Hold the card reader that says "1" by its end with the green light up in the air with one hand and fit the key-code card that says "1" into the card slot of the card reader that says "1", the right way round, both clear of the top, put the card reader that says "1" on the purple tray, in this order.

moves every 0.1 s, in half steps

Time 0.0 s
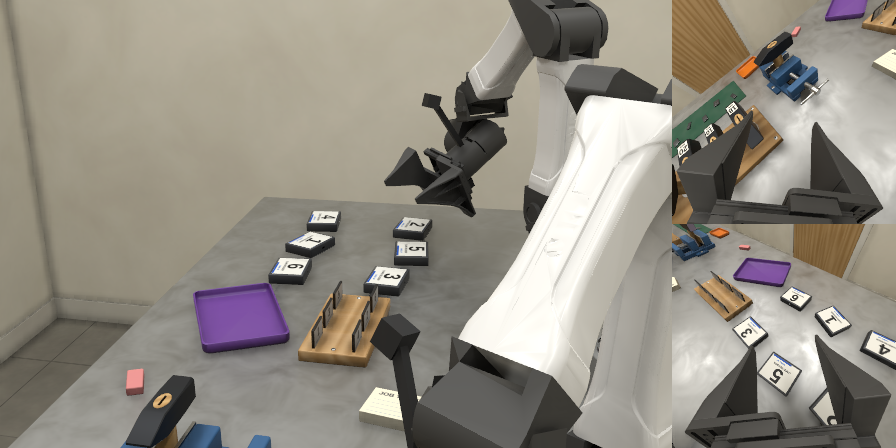C520 R521600556427551455446496584075 L491602379439553558579546540075

hold
R503502494514486503500 L499496510494512499500
R507506487534466507500 L498492524482528496500
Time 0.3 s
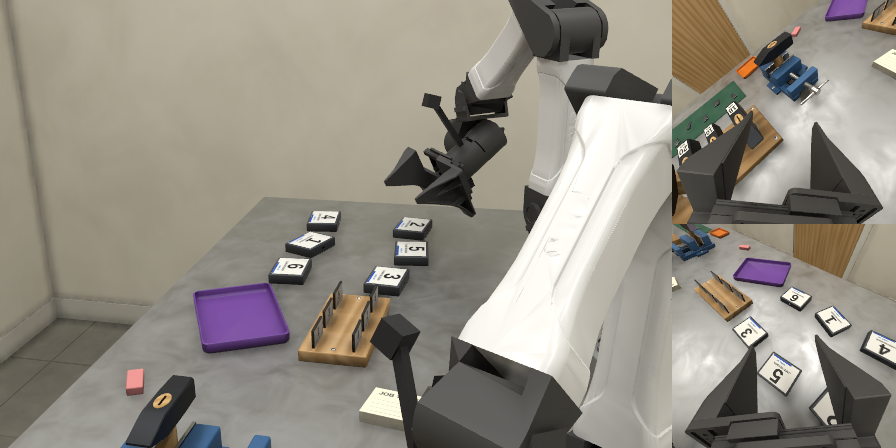C520 R521600556427551455445496584075 L491602379439553559579546540075

R508508481553444513500 L492482539472548498500
R508506481571426518500 L483472553460566500500
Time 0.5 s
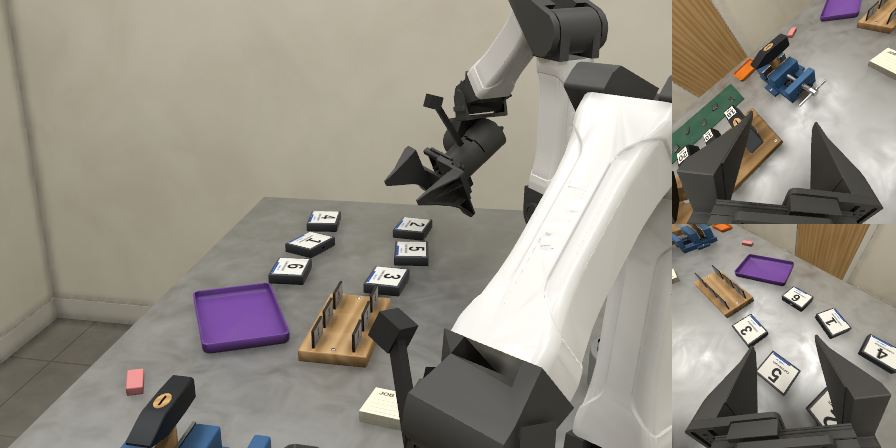C520 R521600555429552453440489579075 L490601381443555561581548533075

R508508483580414523500 L476466562453578506500
R509512487582410525500 L476466570451584510500
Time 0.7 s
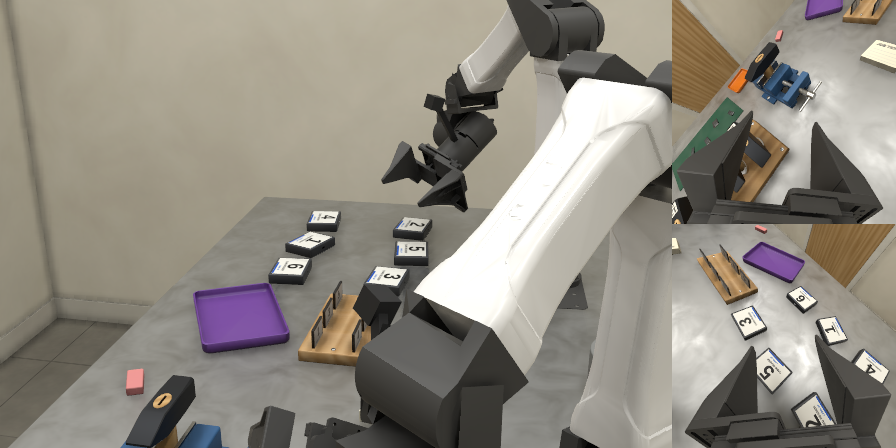C520 R520600554434557451429474566075 L487598385451560564584552516075

R511514491580408527500 L477468576451588514500
R512518497578406527500 L479470580450588516500
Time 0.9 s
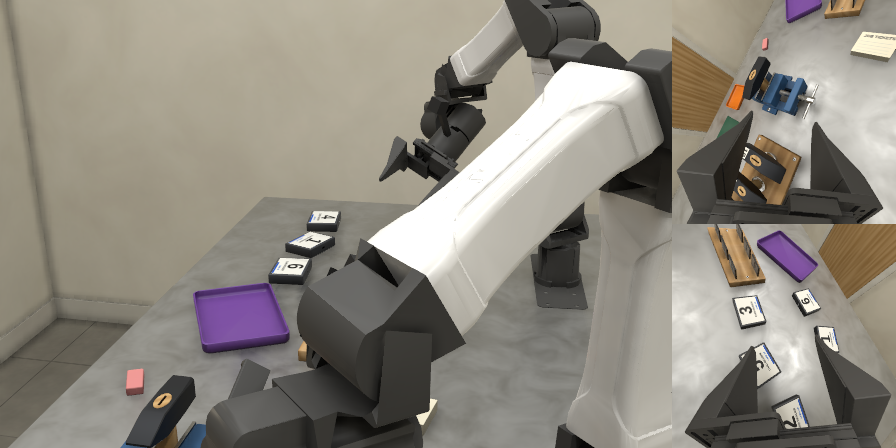C520 R520600553439561450421460546075 L485595391461564566583556494075

R510520503574404527500 L481474583452588520500
R509524511572404527500 L482476587454588522500
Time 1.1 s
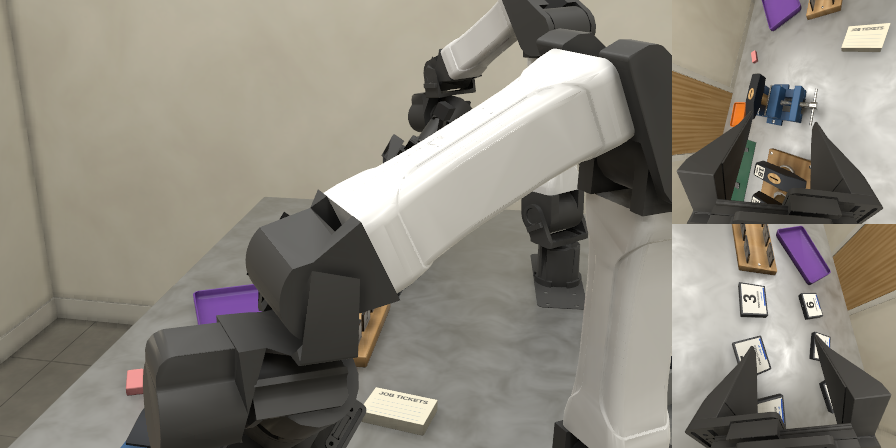C520 R520600553444566449417449524075 L482592397470569566576559473075

R507526517570402528500 L482482593456588524500
R506528523568402528500 L481490599457590526500
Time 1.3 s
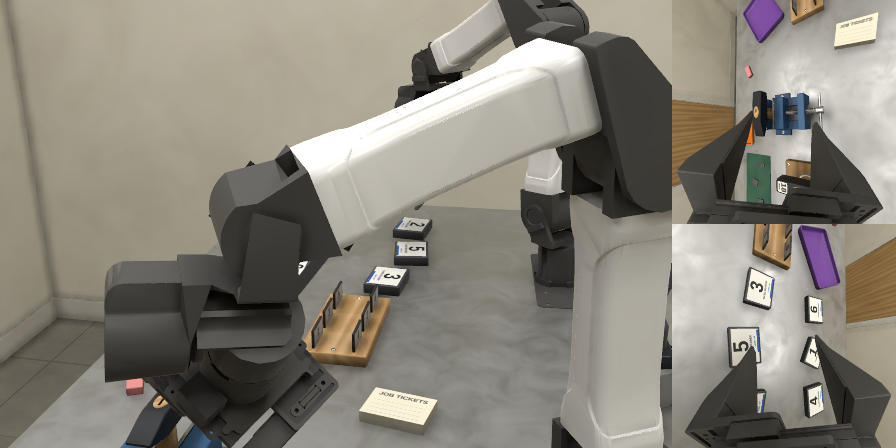C520 R519601554450570449419442499075 L480589404478573565565560454075

R501530528566400528500 L485500605457590528500
R499530532564398528500 L488508607459590530500
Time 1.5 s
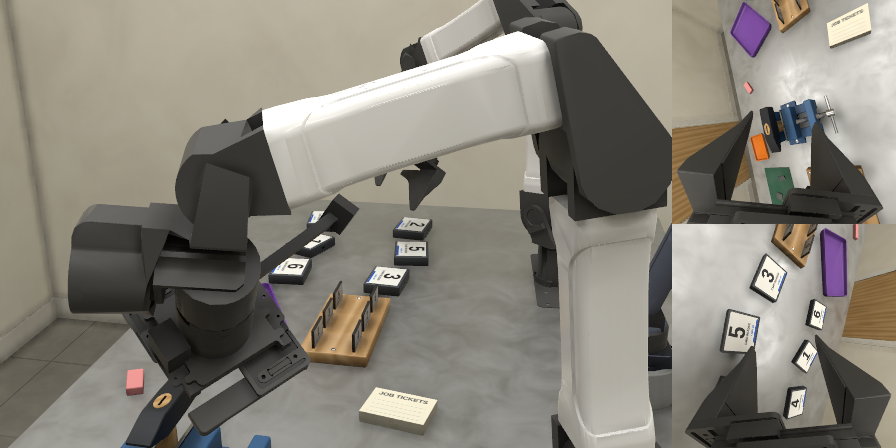C520 R519603555455574450425438475075 L478588411485577562550560437075

R493530537562398528500 L494516614461588533500
R488528543562396528500 L499522618465588537500
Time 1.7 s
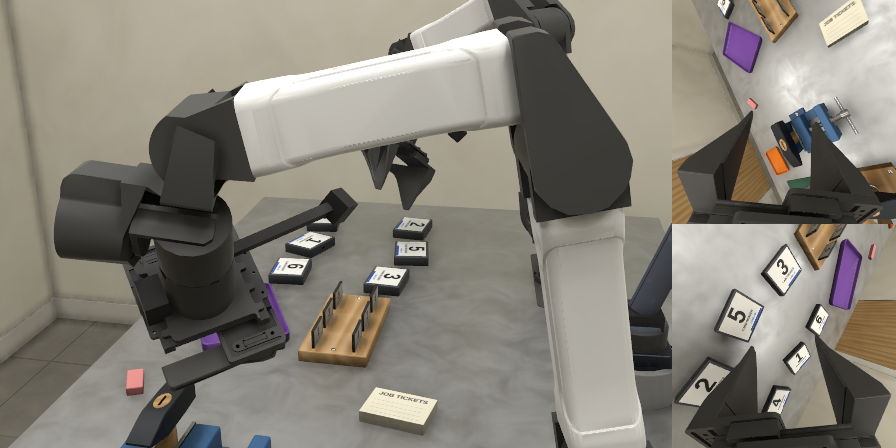C520 R518604557460578452437439453075 L477588420492580559531558425075

R484530547560394527500 L501528627466588539500
R477532550558394527500 L500534633470588544500
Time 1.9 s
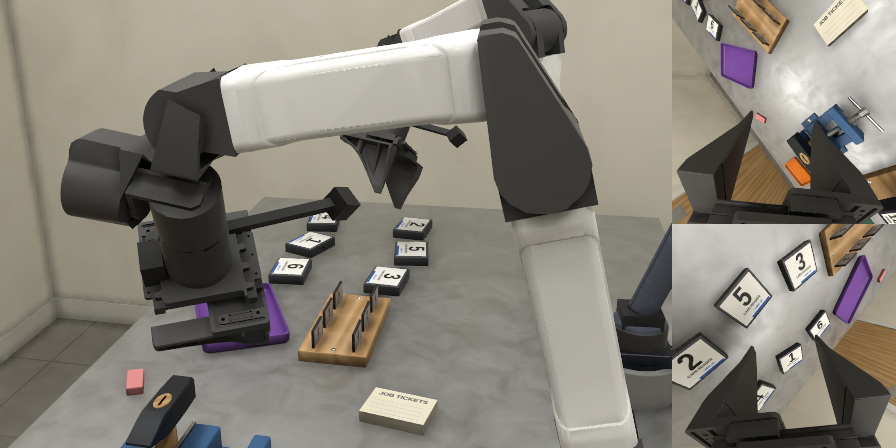C520 R516605559465582454453442434075 L478589429496583555511555417075

R471536552556392527500 L505538641474588548500
R467536553554392525500 L513544646475588550500
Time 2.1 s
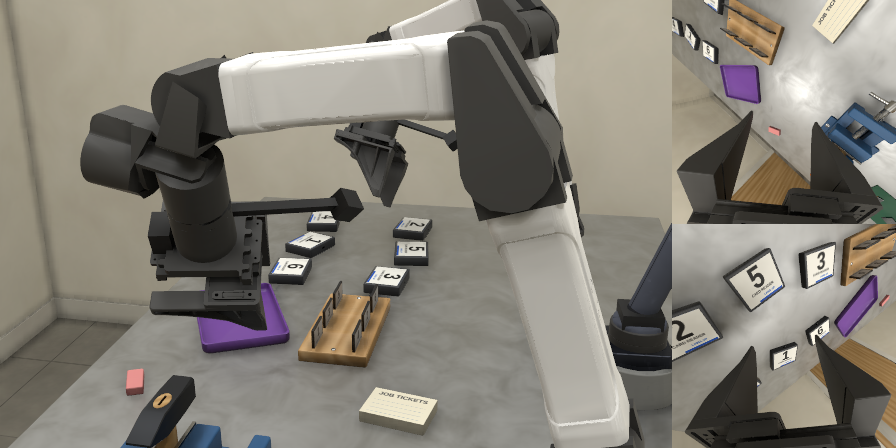C520 R514607562469585457472449419075 L479590439499586551490551415075

R457536556552390525500 L525548651479588552500
R444534559554390527500 L532550659483586553500
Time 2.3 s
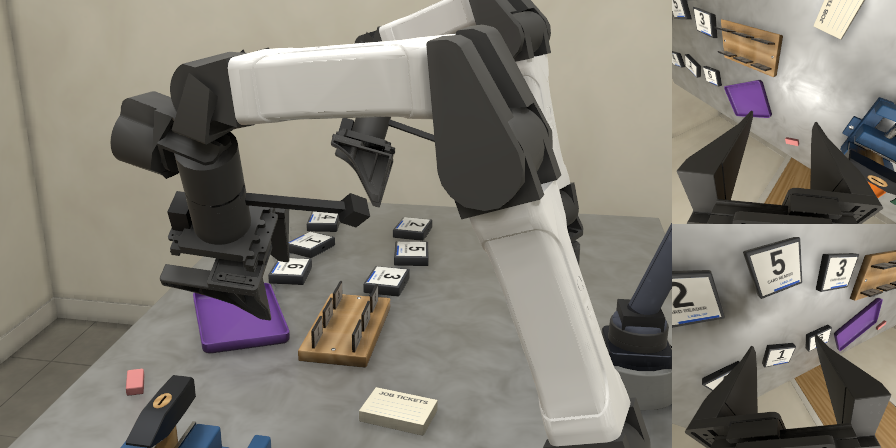C520 R512609564474588460493457410075 L481593450501588548469545417075

R434530560554388527500 L544554661485584551500
R425528558556388527500 L552558659488582549500
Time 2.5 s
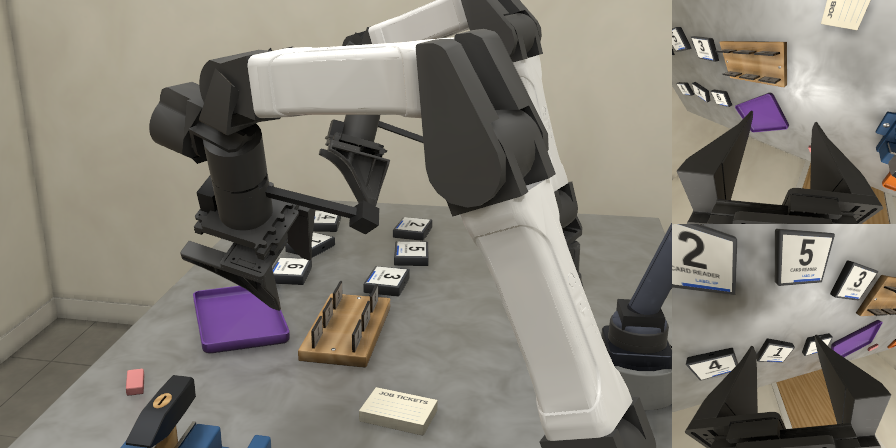C520 R509610567477590463516466407075 L485595460501589545449539424075

R417526555554388527500 L563562654490578547500
R409522550552388525500 L569562649492576545500
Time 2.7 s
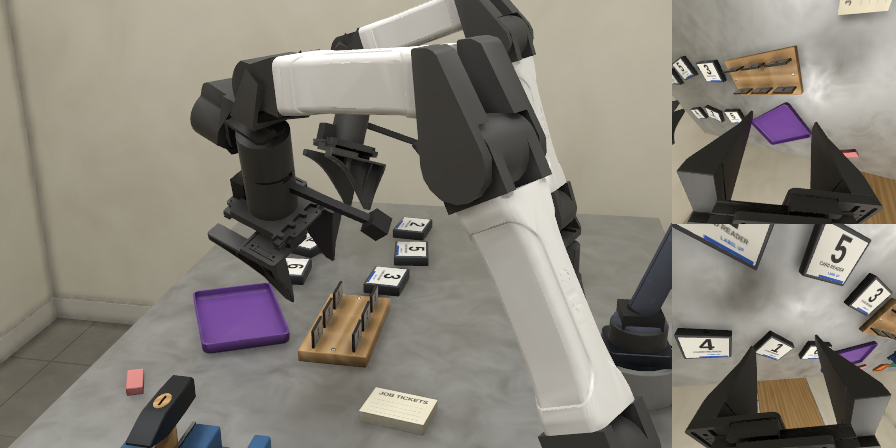C520 R504612569480593468538477411075 L491599471501590543432532434075

R408520544548394522500 L576562637494570544500
R408516536542402520500 L581560626496566540500
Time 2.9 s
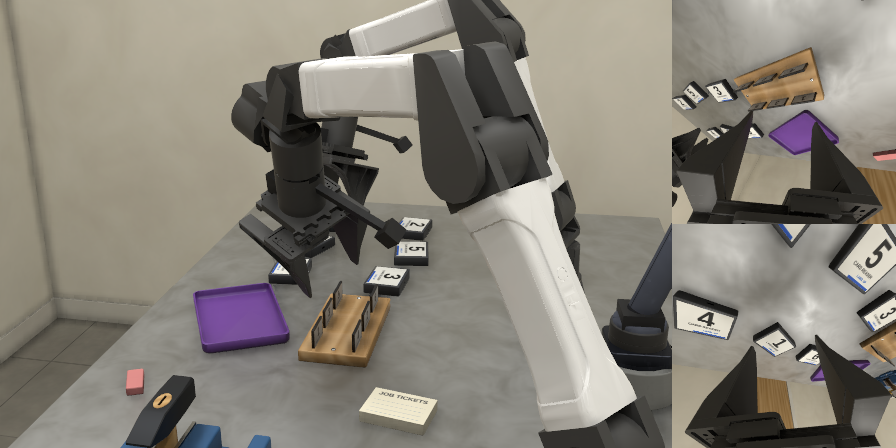C520 R499613571482595473558488420075 L497603481501591541420525446075

R419514525535420515500 L577552603499554532500
R436512514 L565542578500540522500
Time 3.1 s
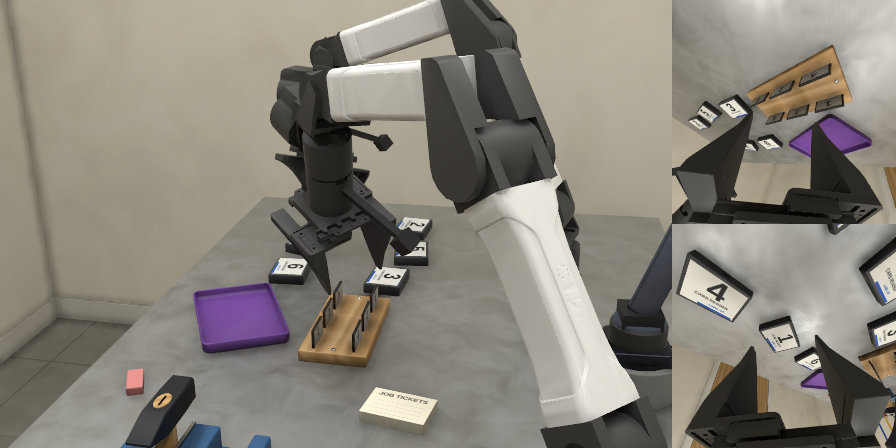C520 R494614572483596477573496432075 L505607488501592540411519458075

R453510508516466505500 L543528554501526514500
L521518534
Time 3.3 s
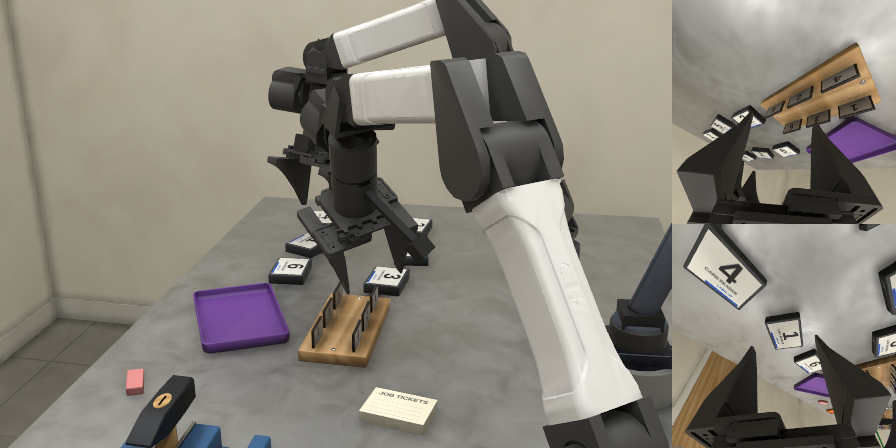C520 R491614572484596479580500440075 L510609492502592539408516465075

hold
hold
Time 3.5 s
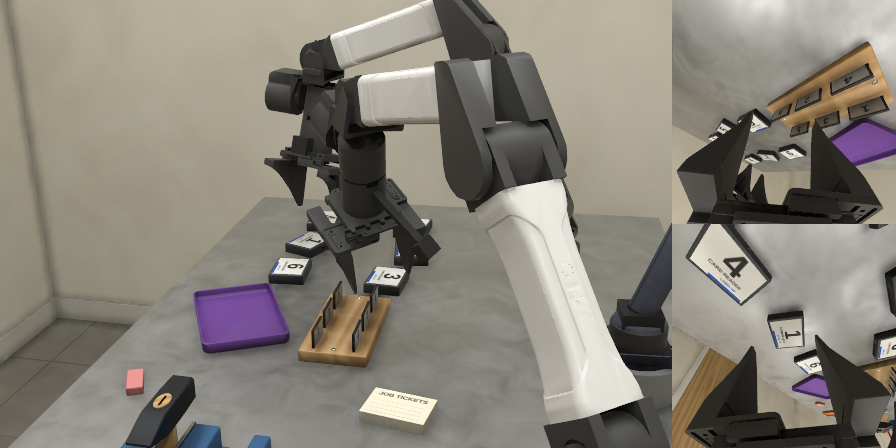C520 R490614572484597479582501442075 L512609493502592539407516467075

R487508507504498500500 L487508509499508506500
R494528501502504496500 L476512482491534509500
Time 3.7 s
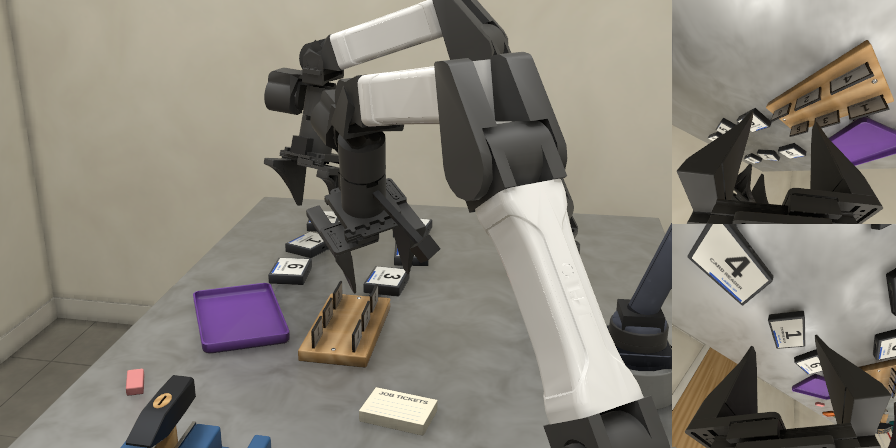C520 R489614572484597480582501442075 L512609493502592540407515468075

R500552498501510490500 L458514452483564515485
R500572496499514488500 L438516428476592518500
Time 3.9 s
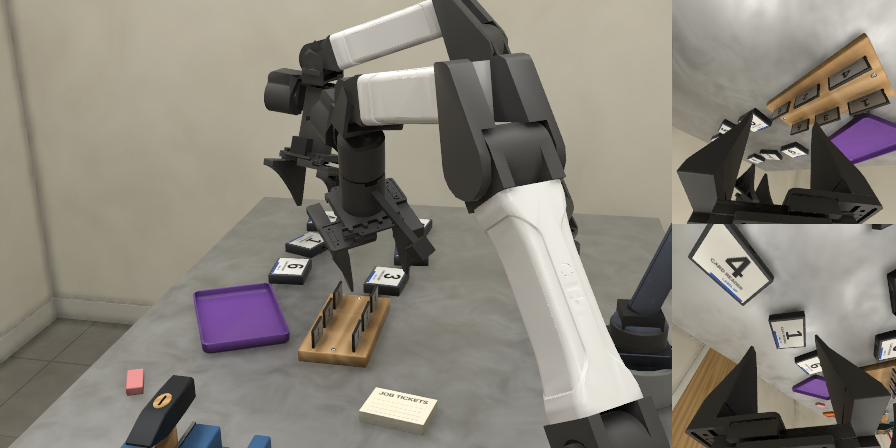C520 R489615573484597480581501442075 L510609493502592539404513474071

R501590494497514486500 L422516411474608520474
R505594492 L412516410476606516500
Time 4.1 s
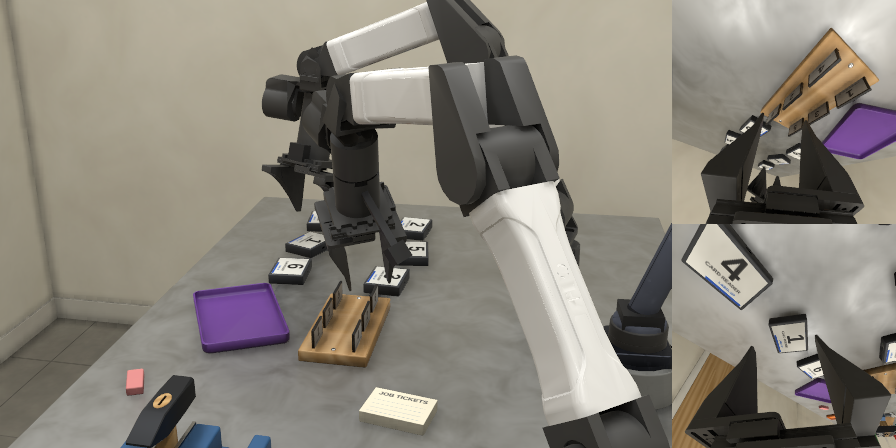C520 R489619572486597480580499440075 L506610489503594534401507491045

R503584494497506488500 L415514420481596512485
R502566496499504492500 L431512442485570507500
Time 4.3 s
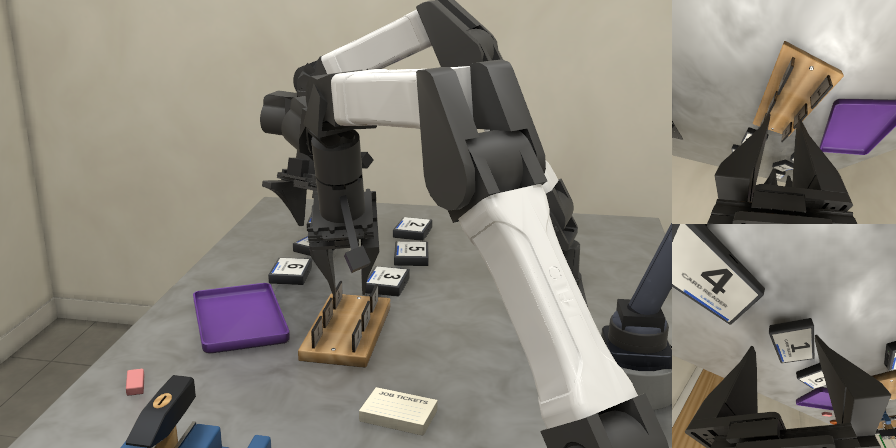C520 R490624572489597479578495438075 L499610483506596529401503511030

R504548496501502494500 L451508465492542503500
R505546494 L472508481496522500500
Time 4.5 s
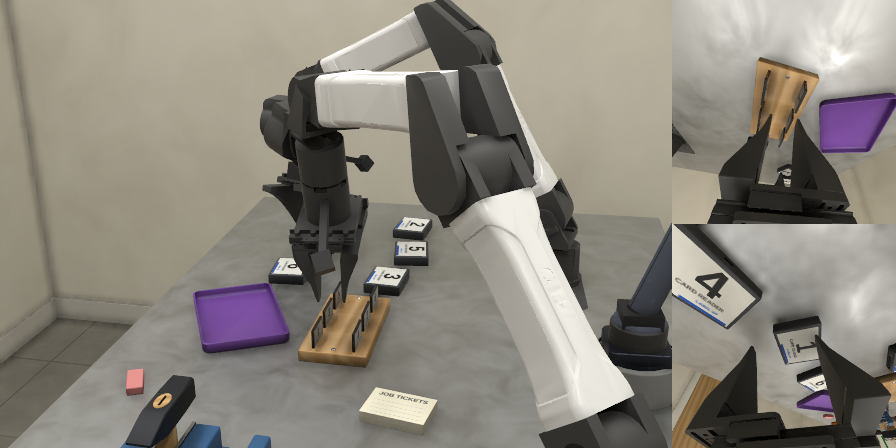C520 R490625572489597479578495438075 L494610480507596526403501523030

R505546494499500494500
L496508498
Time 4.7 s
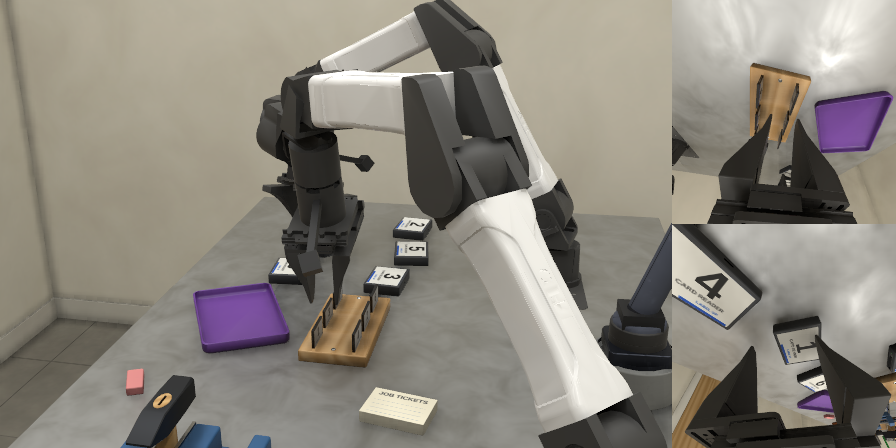C520 R490625572489597479578495437075 L493610479507597525404500526030

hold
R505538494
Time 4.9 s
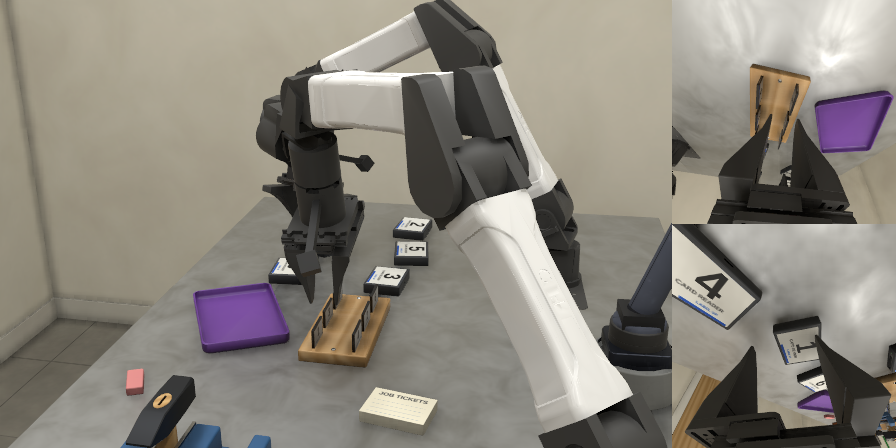C520 R490625572489597479578495437075 L493610478507597525404500527030

R500504496500496502500
R500470496499494508500
R523472492493494505500
R543488490490494503500
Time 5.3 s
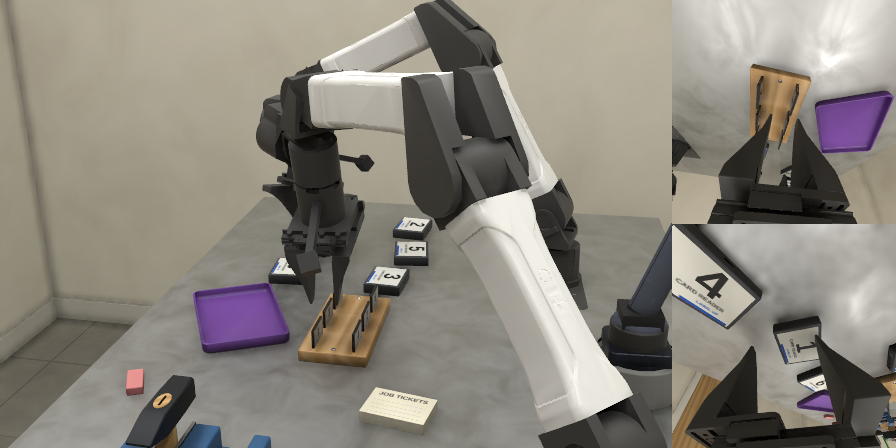C520 R490625572489597479578495438075 L493610478507597525404500527030

R541518490
R531548495
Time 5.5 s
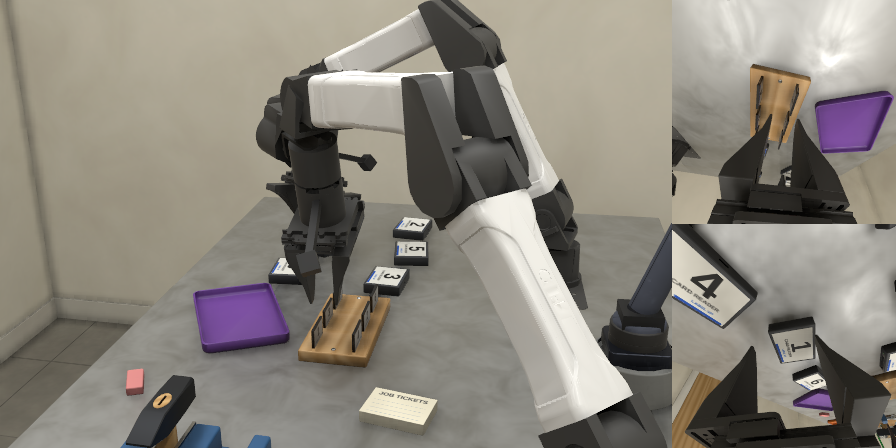C520 R493624571489597477579495439075 L493610478507597525404500527030

R516560497492498499500
R502556498496498502500
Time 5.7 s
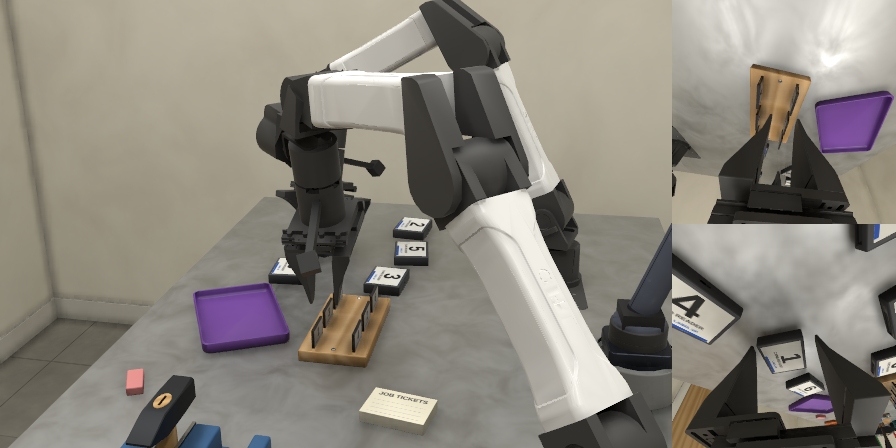C520 R496627570491596475579491439075 L493610478507597525404500527030

R494542499
R496534498
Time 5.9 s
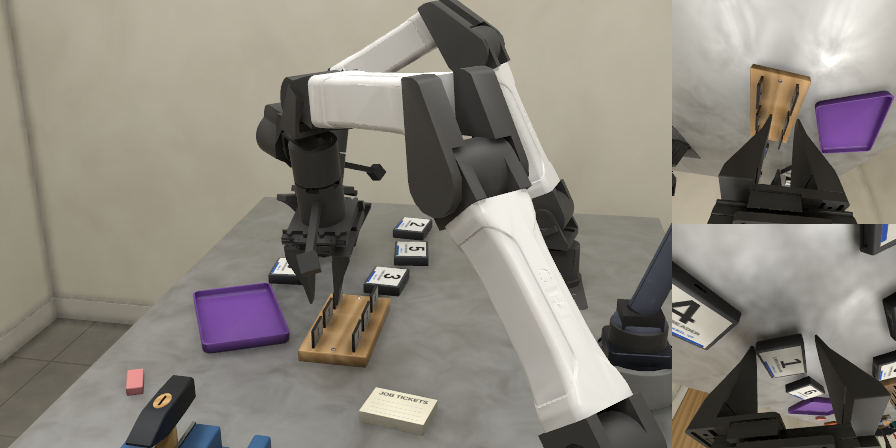C520 R496628571491596475579492439075 L493610478507597525404500527030

hold
hold
R495530510502502500497 L485512513510504503500
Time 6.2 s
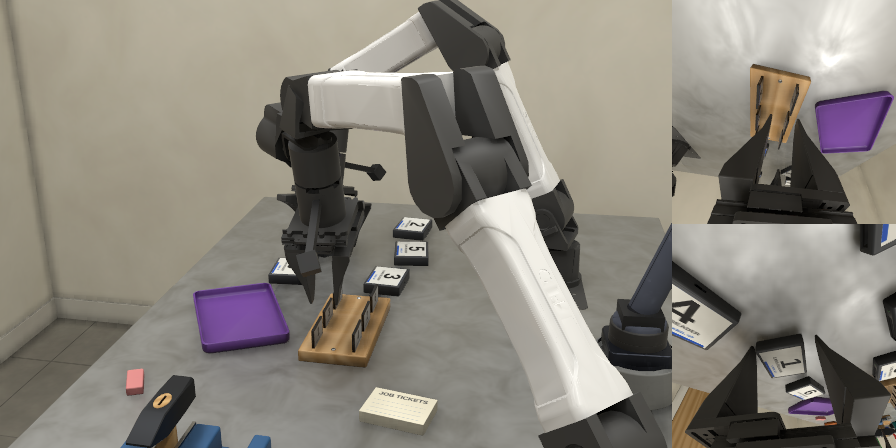C520 R496628571490596475579492439073 L493610478507597525404500527030

R494526520506504501489 L474520524517504510500
R492522523508506501500 L470534525519504512500
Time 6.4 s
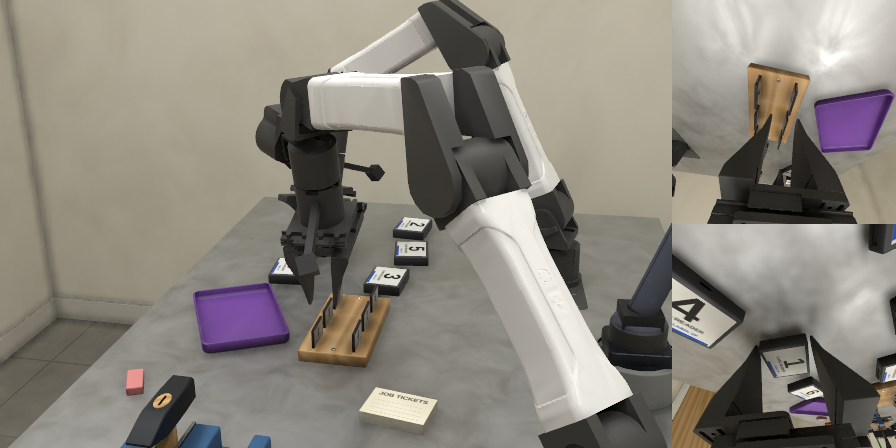C520 R495629571489596476579494439063 L492612479507596526404499528030

R494518524508506501460 L472546520
R494516524508506501460 L481534510513502507500
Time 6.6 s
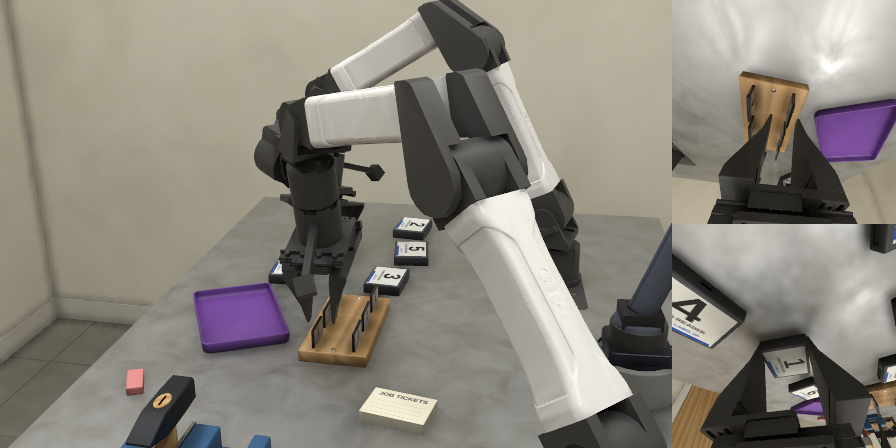C520 R495629572489597477578494438054 L492618479507596526404499528030

R494516520506504501490 L487514507512502505500
R494516520506504501490 L491496505
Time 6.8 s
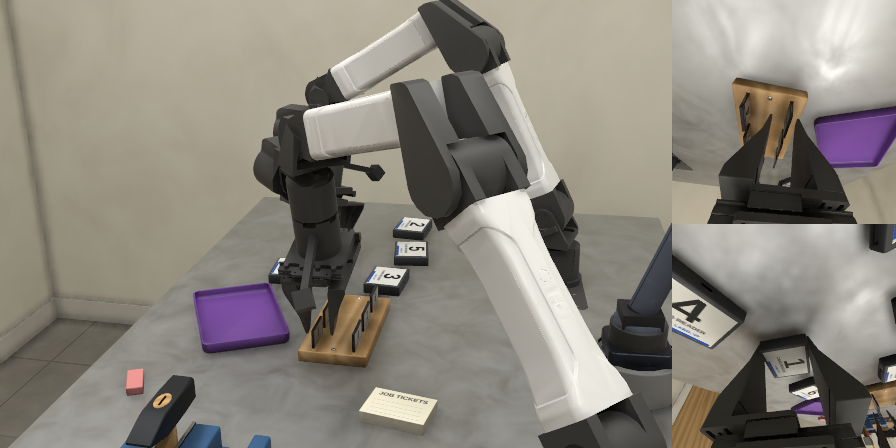C520 R495629572489597477578494438054 L491621479506596526404499528030

R494516520506504501490
hold
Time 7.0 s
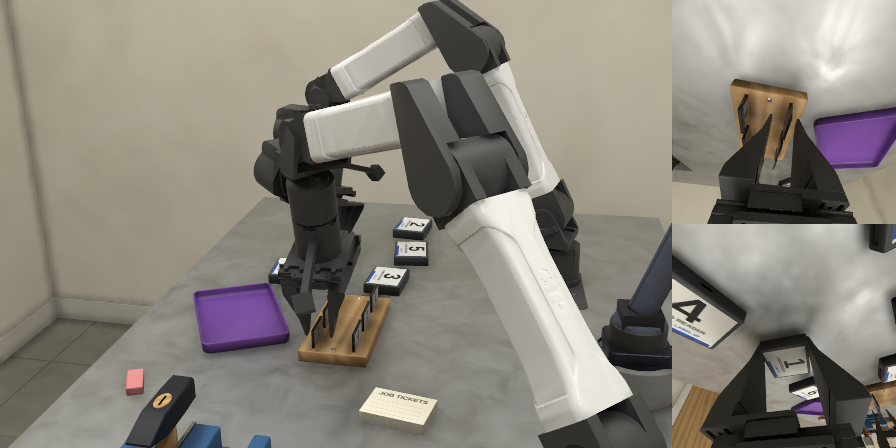C520 R495629572489597477578494438054 L491621479506596527404498528030

hold
R508470501499510494500 L493488511506500501486
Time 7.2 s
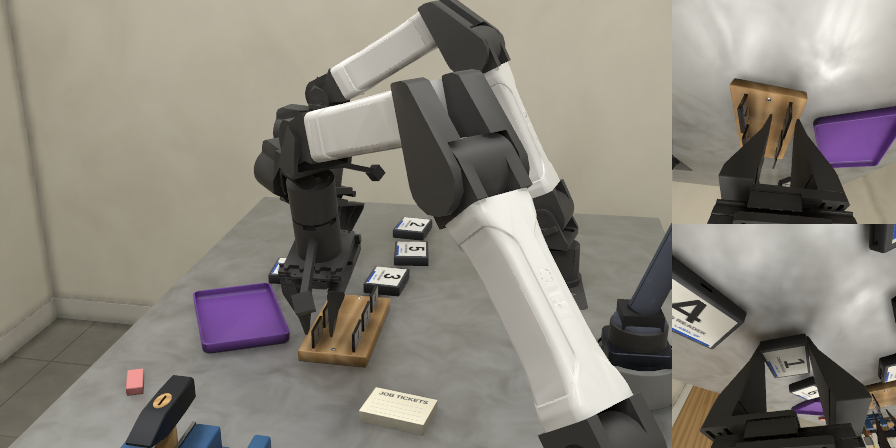C520 R495629572489597477578494438054 L491621479506596527404498528026

R518424480491522489500 L493498515504500498470
R515382443479542484500 L493500513502500496500
